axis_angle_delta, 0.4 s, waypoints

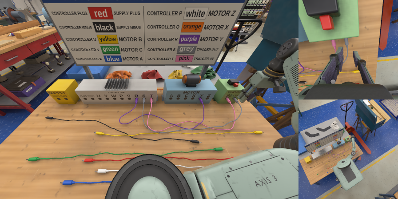R 607 -513 103, 4 -1 -100, -12 -99 0, 28. Base. Head 0 46. Camera 236 0 478, 69 0 -72, 0 -100 0

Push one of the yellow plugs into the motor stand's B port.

position: -4.9 -0.7 1.2; rotation: 0.02 0.01 -1.00 25.6
head: 0.2 -0.1
